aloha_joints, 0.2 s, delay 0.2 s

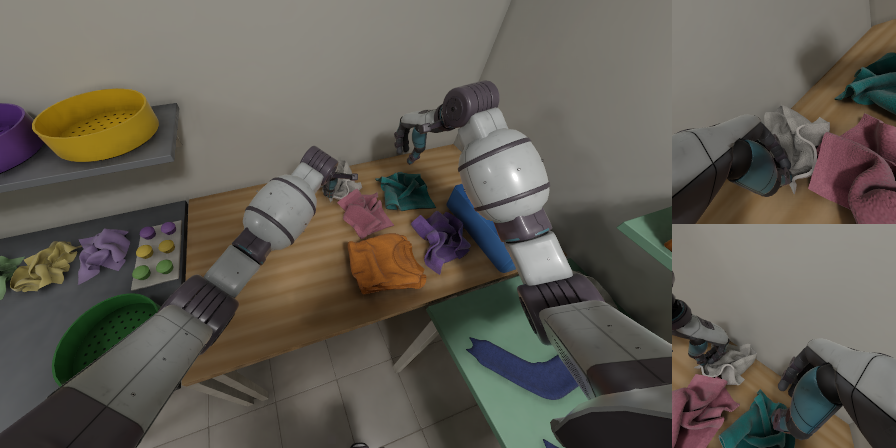R joints 48 31 -12 99 38 -80 3, 790 -303 211, 9 2 -100, 96 25 10, 30, tips 21 32 153, 30 83 155, 6 83 154. L joints 57 5 -43 73 10 -68 32, 836 -69 23, 2 1 -100, -99 15 -2, 0, tips 24 -56 152, 30 -75 153, 8 -66 156. Torso joints 526. Base. Head -7 51. Camera 155 -9 695, 62 -8 -78, -12 -99 0
[0.991, 0.095, -0.752, 1.271, 0.183, -1.190, 0.563, 0.00, 0.024, -0.056, 0.152, 0.030, -0.075, 0.153, 0.008, -0.066, 0.156, 0.845, 0.548, -0.214, 1.723, 0.662, -1.393, 0.046, 0.25, 0.021, 0.032, 0.153, 0.030, 0.083, 0.155, 0.006, 0.083, 0.154, 0.526, 0.000, 0.000, 0.000, -0.122, 0.894]

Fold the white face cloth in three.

[0.981, 0.116, -0.744, 1.340, 0.179, -1.223, 0.566, 0.00, 0.026, -0.086, 0.137, 0.029, -0.058, 0.147, 0.007, -0.051, 0.148, 0.845, 0.549, -0.214, 1.724, 0.662, -1.394, 0.047, 0.25, 0.021, 0.033, 0.153, 0.030, 0.083, 0.155, 0.006, 0.083, 0.154, 0.526, 0.000, 0.000, 0.000, -0.122, 0.894]
